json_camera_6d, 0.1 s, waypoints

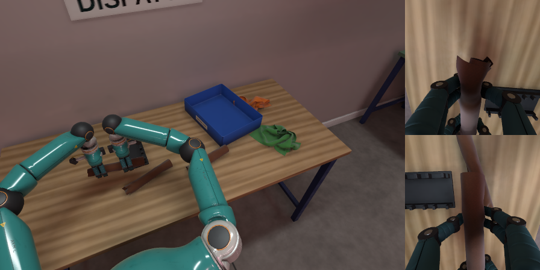R -321 123 1055, -1 69 72, 42 66 -62, 24, tips 0 -20 145, 12 22 147, -12 20 146. L -415 154 1024, 0 70 72, -42 -65 63, 0, tips 0 8 141, 12 -4 144, -12 -7 145. Base. Camera 977, 1 -69 -72
{"right": {"position": [-0.321, 0.123, 1.055], "rotation": [0.907, -0.301, 0.294, 0.421, 0.659, -0.623], "gripper": 0.024, "thumb": [0.000, -0.020, 0.145], "index": [0.012, 0.022, 0.147], "middle": [-0.012, 0.020, 0.146]}, "left": {"position": [-0.415, 0.154, 1.024], "rotation": [-0.905, 0.302, -0.299, -0.425, -0.650, 0.630], "gripper": 0.000, "thumb": [0.000, 0.008, 0.141], "index": [0.012, -0.004, 0.144], "middle": [-0.012, -0.007, 0.145]}, "base": [0.000, 0.000, 0.000]}

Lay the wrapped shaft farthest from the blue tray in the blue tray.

{"right": {"position": [-0.322, 0.123, 1.053], "rotation": [0.907, -0.301, 0.295, 0.421, 0.659, -0.623], "gripper": 0.009, "thumb": [0.000, 0.011, 0.128], "index": [0.012, -0.005, 0.136], "middle": [-0.012, -0.005, 0.136]}, "left": {"position": [-0.415, 0.154, 1.024], "rotation": [-0.904, 0.305, -0.299, -0.427, -0.651, 0.628], "gripper": 0.000, "thumb": [0.000, -0.012, 0.130], "index": [0.012, 0.014, 0.134], "middle": [-0.012, 0.013, 0.134]}, "base": [0.000, -0.005, 0.001]}
